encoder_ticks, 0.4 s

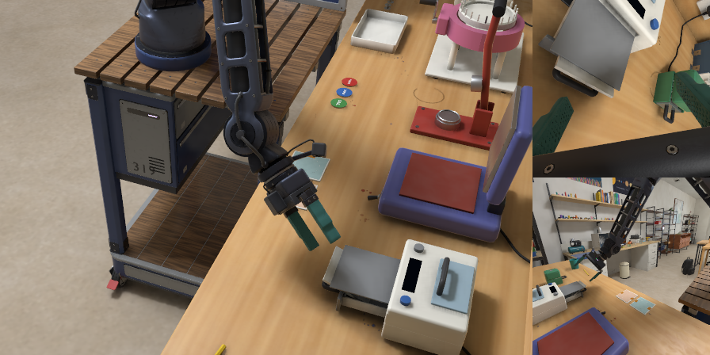R joints -42 39 -5 109 -52 -29 -39, 749 498 114, 35 73 -59, 51 39 77, 110. Camera 1588 664 944, -74 -24 -63, -34 94 4
1573,2486,1995,3293,1461,1714,1599,110

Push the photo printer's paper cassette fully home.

1611,2530,1987,3306,1460,1448,1434,110
